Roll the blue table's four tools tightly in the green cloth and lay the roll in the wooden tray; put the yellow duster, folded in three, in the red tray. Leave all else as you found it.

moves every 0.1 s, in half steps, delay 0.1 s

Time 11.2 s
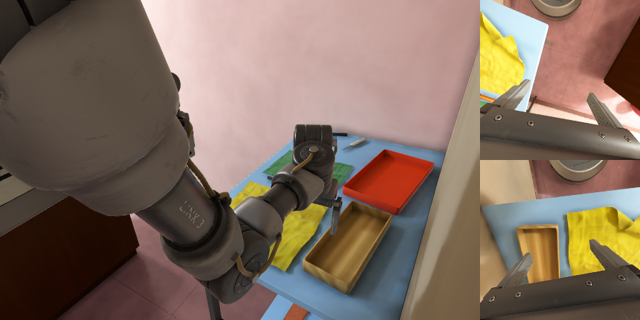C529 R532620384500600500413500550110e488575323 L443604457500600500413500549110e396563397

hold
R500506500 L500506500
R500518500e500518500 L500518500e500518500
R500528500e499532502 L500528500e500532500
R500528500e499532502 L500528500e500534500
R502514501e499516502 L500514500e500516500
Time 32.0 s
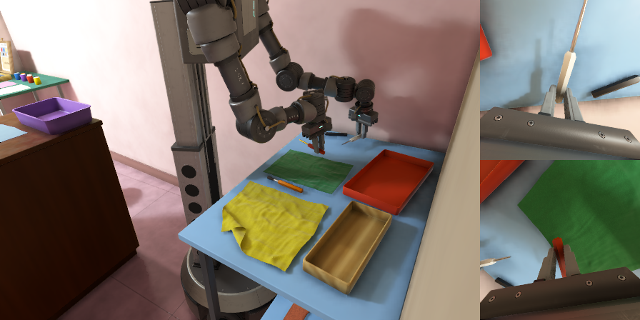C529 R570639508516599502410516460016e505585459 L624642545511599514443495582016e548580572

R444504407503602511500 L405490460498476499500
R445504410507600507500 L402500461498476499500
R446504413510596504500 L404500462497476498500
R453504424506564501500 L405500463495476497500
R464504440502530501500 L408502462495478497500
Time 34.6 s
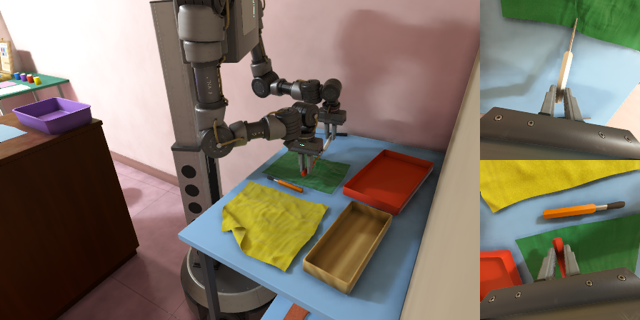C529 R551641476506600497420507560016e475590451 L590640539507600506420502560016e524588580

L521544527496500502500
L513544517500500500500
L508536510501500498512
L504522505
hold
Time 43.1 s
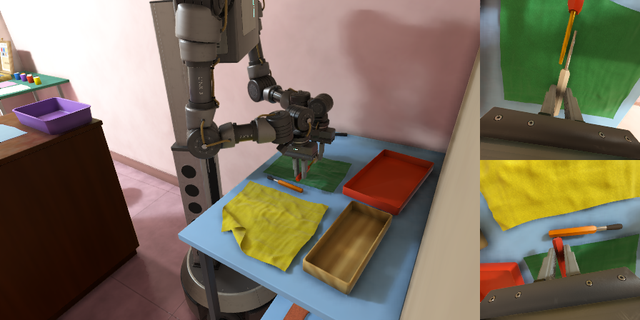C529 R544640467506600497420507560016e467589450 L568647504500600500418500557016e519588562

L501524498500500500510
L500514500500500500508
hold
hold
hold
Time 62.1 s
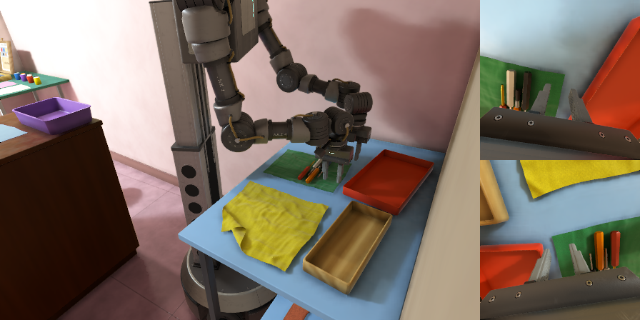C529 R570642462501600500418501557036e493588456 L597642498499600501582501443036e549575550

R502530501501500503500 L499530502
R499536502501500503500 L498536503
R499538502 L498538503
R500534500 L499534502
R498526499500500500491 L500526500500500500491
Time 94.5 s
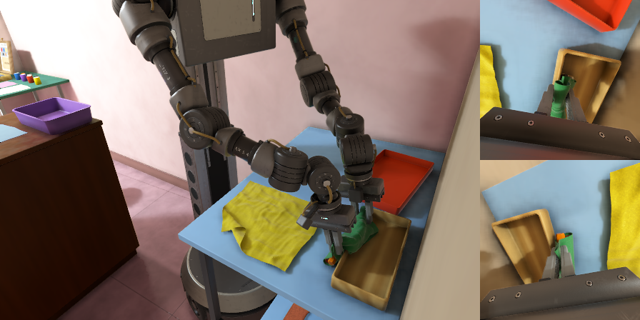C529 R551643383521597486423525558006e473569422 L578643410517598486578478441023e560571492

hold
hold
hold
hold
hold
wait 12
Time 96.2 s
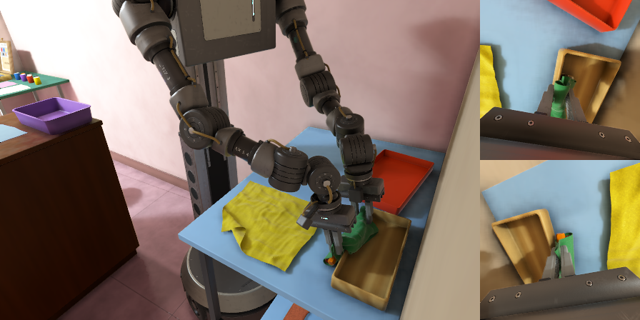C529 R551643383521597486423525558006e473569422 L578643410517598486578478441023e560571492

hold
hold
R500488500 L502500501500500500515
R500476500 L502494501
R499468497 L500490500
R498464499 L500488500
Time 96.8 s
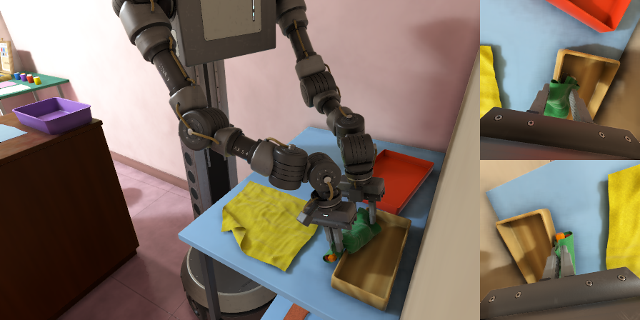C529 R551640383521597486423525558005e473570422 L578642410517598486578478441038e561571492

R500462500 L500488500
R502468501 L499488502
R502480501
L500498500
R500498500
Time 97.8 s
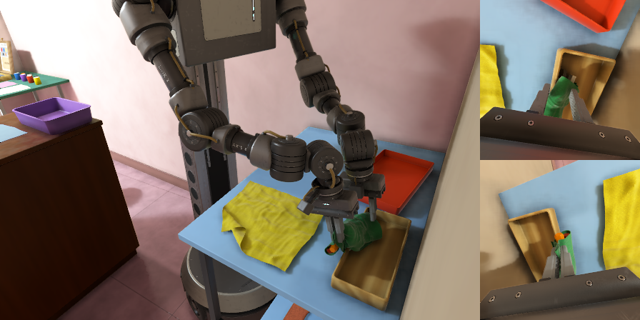C529 R551632383521597486423525558005e472570423 L578640410517598486578478441038e561571493

hold
hold
hold
hold
R508486498498500499500 L500506500
R518474494497500498500 L501512498
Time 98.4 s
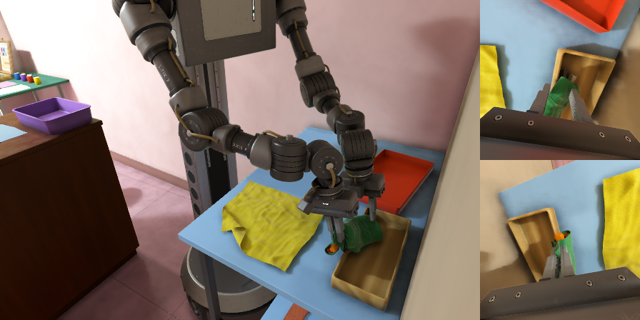C529 R551632383521597486423525558005e472570423 L578640410517598486578478441038e560571493

R529478487496500495500 L508508495
R536492480495500492500 L513502490
R535508477494498491500 L517500487
R532518478494498491500 L517500487
R521526485496500495500 L517498487
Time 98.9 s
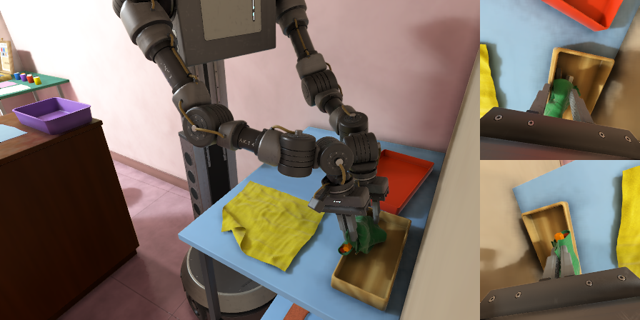C529 R558629379525595482424531556005e476566420 L580641408517598486578478441038e562569490

R512526491 L515496491
R505518496498500499500 L515490509504500505500
L512484533508500510492
L506486551510498513500
L500490557512498515500
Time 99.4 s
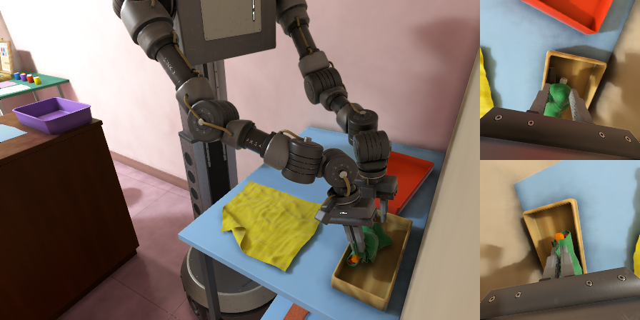C529 R562635376527594480424534556005e479563418 L584639410512599490579484441038e563569491

L496494556514498516500
L496496549512498515500
L497498528508500510500
hold
R500500500 L500500500500500500500
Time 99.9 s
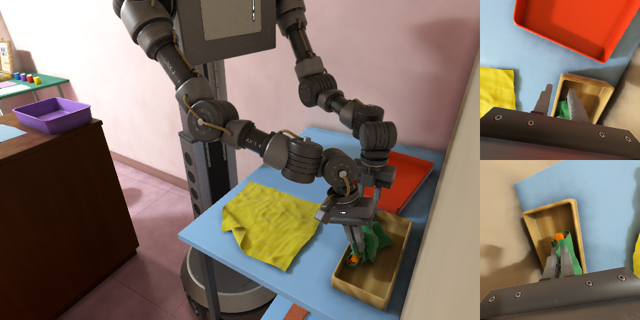C529 R562635377527594479424534556005e479563418 L584638422501600499581498441030e561572495

L500500500
hold
hold
hold
hold
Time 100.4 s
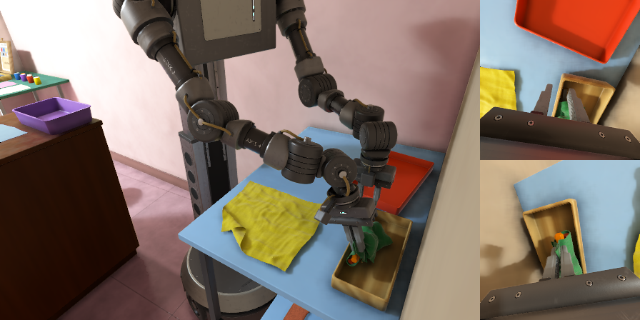C529 R562635376527594480424534556005e479563418 L584638422501600499581499441030e561572495

hold
hold
hold
hold
hold
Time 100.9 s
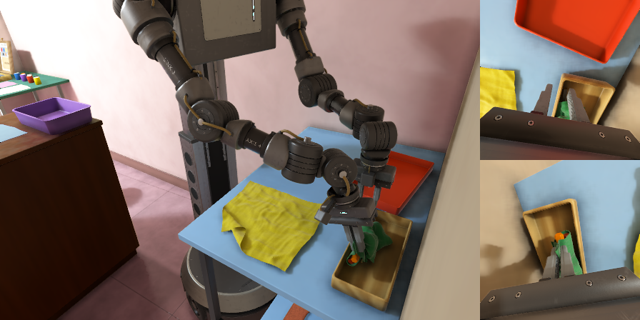C529 R562635376527594480424534556005e479563418 L584638422501600499581498441030e561572495

L500502500500500500492
L501512498502500501500
L502522497
L502528497502500501500
L501532498
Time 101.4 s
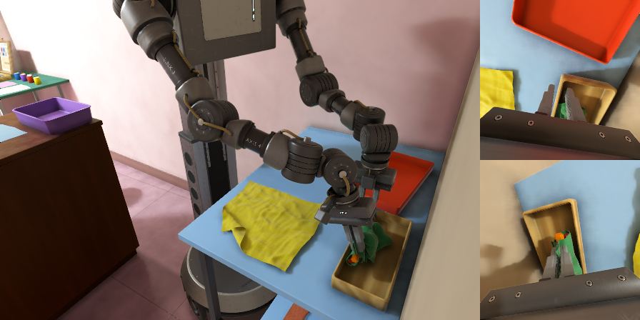C529 R562635377527594479424534556005e479563418 L584640421501600500581499441022e562571493

L501530498
L500524500
L500514500
hold
hold
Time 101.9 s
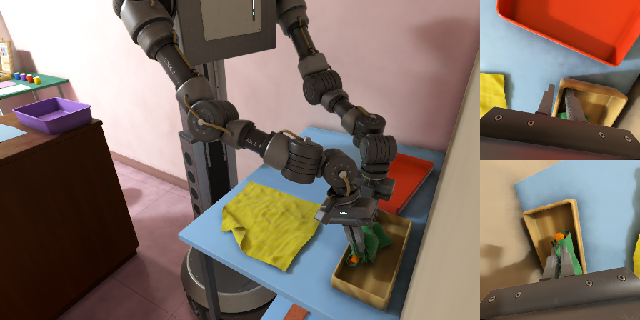C529 R562635376527594479424534556005e479563418 L584647421500600500581500441022e564569491

L497498501500500500478
hold
hold
L500500500
hold
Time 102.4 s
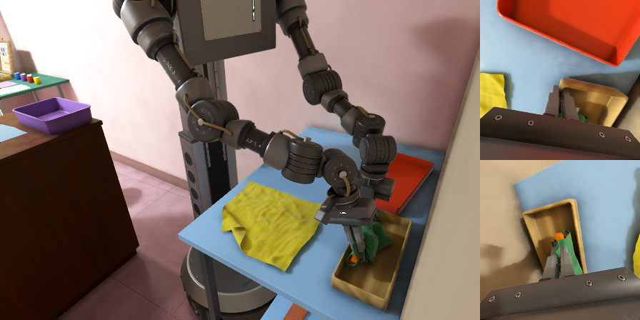C529 R562635376527594480424534556005e479563418 L584647421500600500581500441005e563569491

hold
hold
hold
hold
hold
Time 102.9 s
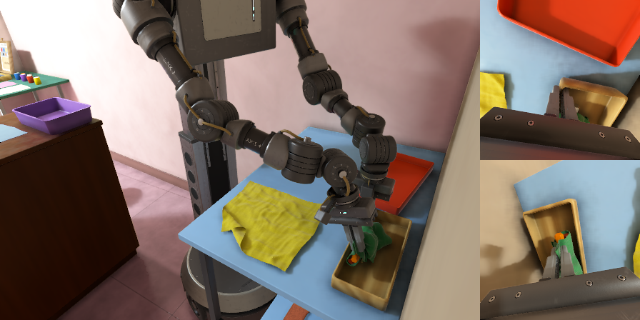C529 R562635377527594479424534556005e479563418 L584647421500600500581500441005e563569491

R494506506503502502500 L493500507500502500500
R487514510504502505500 L483500516500504500500
R484518514506502506500 L477500521500506500500
R484520514506504509500 L476500523500506500500
R488522509506504509495 L476500523
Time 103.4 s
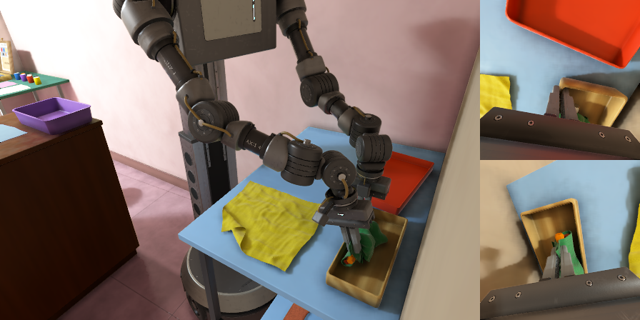C529 R559638379524596482424529558005e480563419 L581647424500600500580500440005e560574496

R490524505506504509500 L477500521500504500500
R492524505506504506500 L479500520500506500500
R495520504506504506500 L481500516500506500519
R496512502 L489500510
R499506502 L495500504
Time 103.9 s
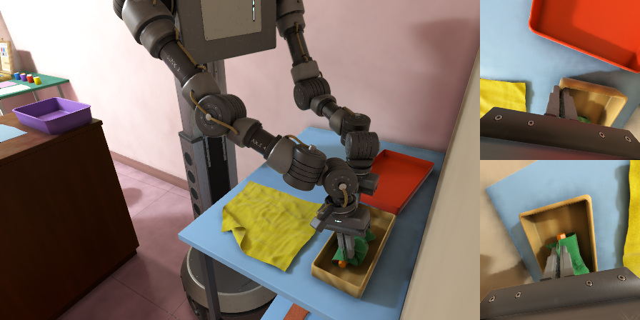C529 R557643380517598487424522562004e485560419 L576647429500600500578500438005e557577501

hold
L500500500
hold
hold
hold
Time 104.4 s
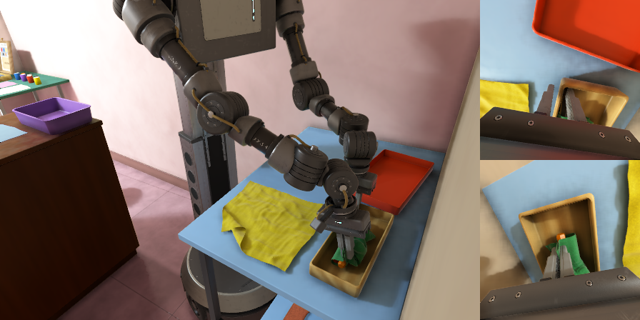C529 R557644380517598487424521562004e486559419 L575647429500600500578500437024e557578502

hold
hold
L501496498
L500476496
L504458490498500499536
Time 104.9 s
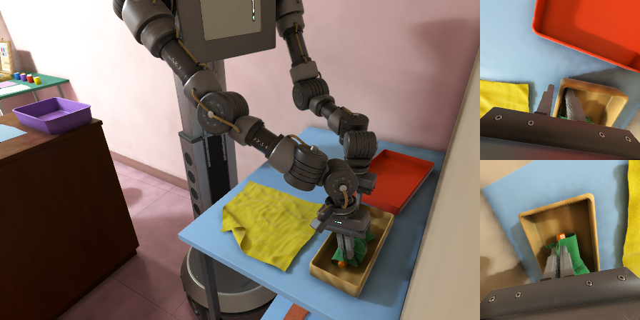C529 R557644380517598487424521562004e486559419 L575647429500600500577500437024e557578502

L512456472496500495500
L519466453494500491500
L525476445492500490500
L523486451492500490500
L512494472
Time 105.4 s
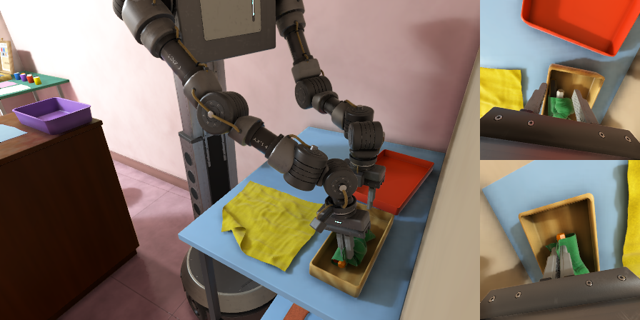C529 R557644380517598487424521562004e486559419 L580637419506600495577492437060e560573495

L504498490
L500498500
hold
hold
hold
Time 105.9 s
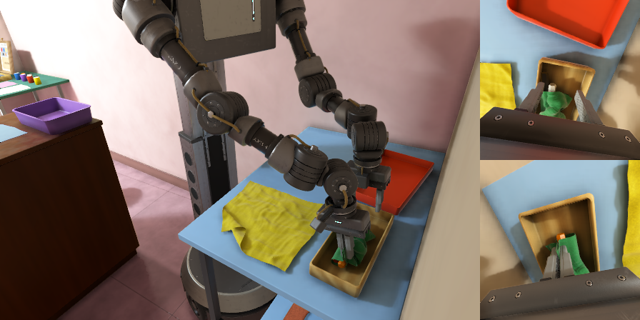C529 R557644380517598487424521562004e486559419 L581636417508599494577490437060e561572495

hold
hold
R500502500500500500516
hold
hold
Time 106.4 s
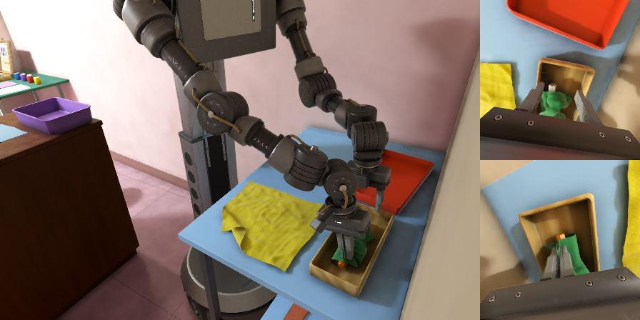C529 R557644380517598487424521562004e486559419 L581636417508599494577490437060e561573495

R500500500
hold
hold
hold
hold
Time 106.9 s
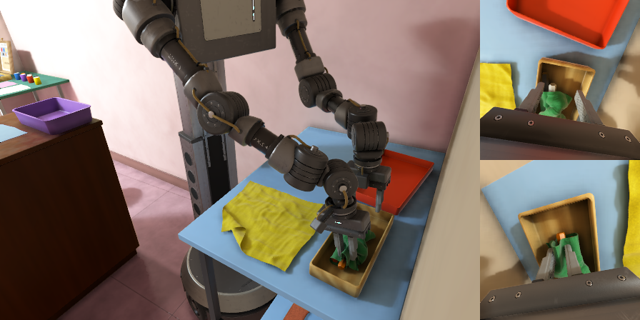C529 R557644380517598487424521562020e486559419 L581636417508599494577490437060e561573495

R499494502500500500516
R496476502
R493462500
R490460494
R490470489
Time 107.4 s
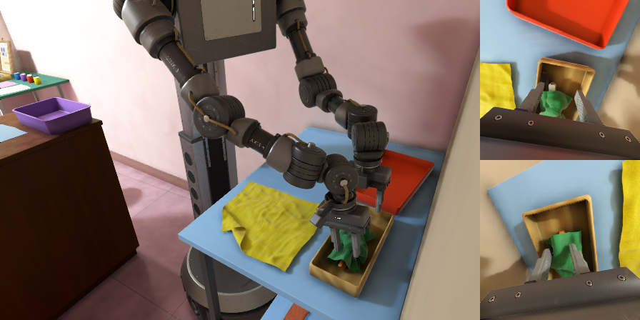C529 R556639380517598487424521562036e481562419 L581636417508599494577490437060e561573495

R495482492
hold
hold
hold
B502500500
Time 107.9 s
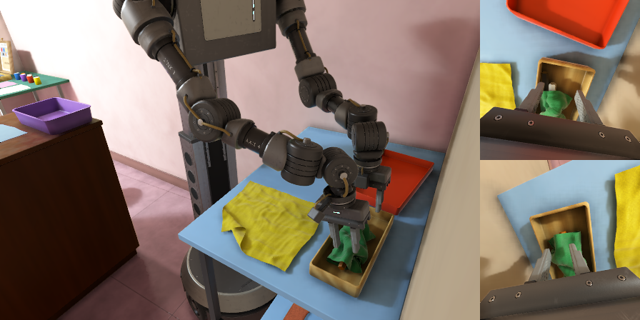C529 R555635379517598487424521562036e480563418 L581636417508599494577490437060e561573495

B512500502
B524500503
B529500504
B521500503
hold
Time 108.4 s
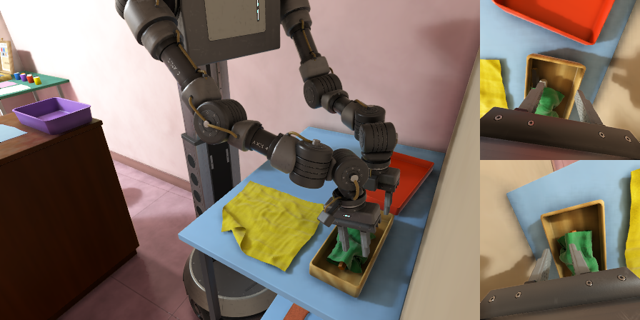C529 R562636372517598487424521561036e487563410 L587637410508599494578490438060e567573487

hold
hold
hold
hold
hold
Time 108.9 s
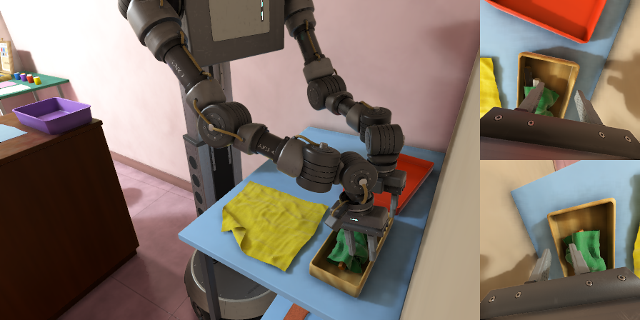C529 R562634372517598487424522561036e487563410 L587635411508599493578489438060e567573488

hold
hold
hold
R497494505
hold
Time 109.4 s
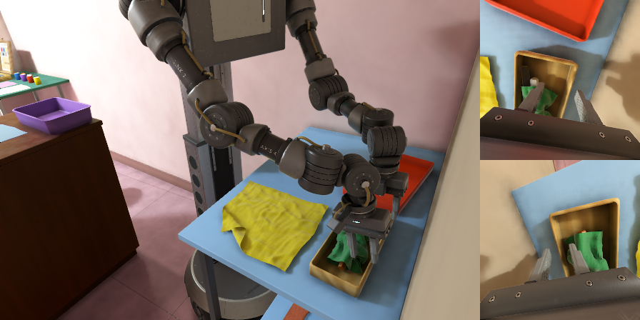C529 R563635371517598487424521561036e488562410 L588636410508599494578490438060e567573487

R502502497 L502502497
Re497514501 Le497512501
Re494526501 L500498500e496524500
Re496534502 Le493532500
R499496502e496536502 Le491534499
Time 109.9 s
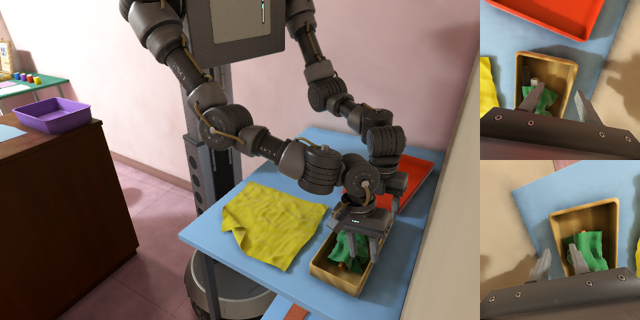C529 R563636371517598487424521561036e487565410 L588637410508599494578490438060e567575487

Re500540504 Le490538496
Re501542506 Le490540496
Re504542505 Le489540495
Re506538506 Le490538494
Re506534506 Le490532494
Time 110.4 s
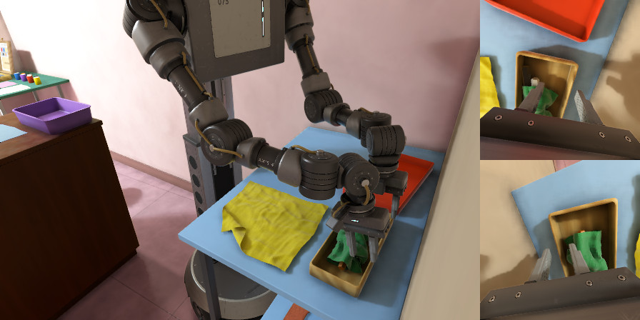C529 R563635371517598487424521561036e487576411 L588636410508599494578490438060e564585487

R500500500e506528506 L500500500e493526493
Re505520503 Le496520495
R500502500 L500502500
hold
hold
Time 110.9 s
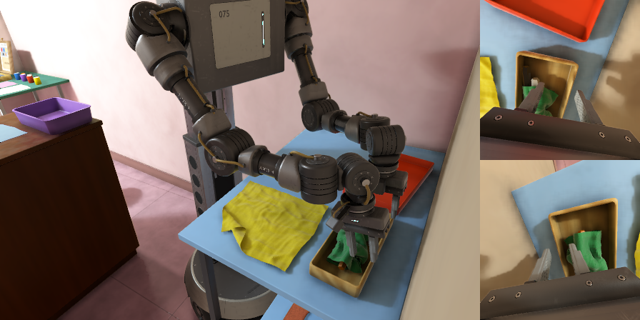C529 R563635371517598487424521561036e488582413 L588636410508599494578490438060e562591485

hold
R500500500
hold
R500500500502510501500 L498500499500500500466
R497502501505542503500 L494502494502500501500
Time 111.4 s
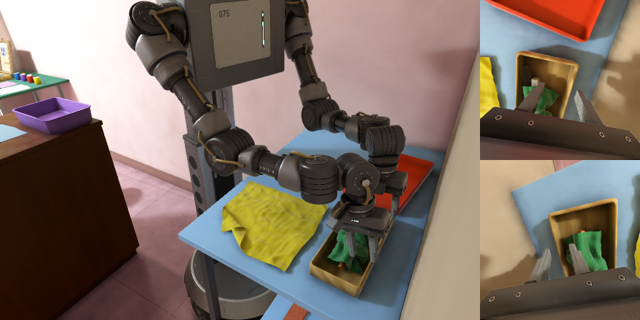C529 R563636371517598487424521562036e488582413 L588636410508599494578490438060e562591486

R496506502509570505500 L490504487502500504500
R497508505511582505500 L487506483504500505500
R498506503512584503500 L484506481504500505500
R497506505512586503500 L482506480504500505500
R497506505512584500500 L482506480504500505500
